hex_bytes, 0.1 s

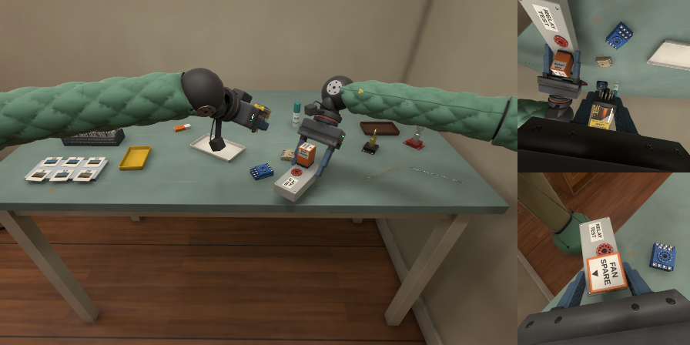R 130 457 605, -38 79 -49, -79 0 61, 64. L -4 340 633, 50 63 60, -77 0 64, 34. Camera 533, 0 62 79, 100 0 0

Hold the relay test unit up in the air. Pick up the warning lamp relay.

8087AF8508877F87468317FF7FE7FB800800800C65
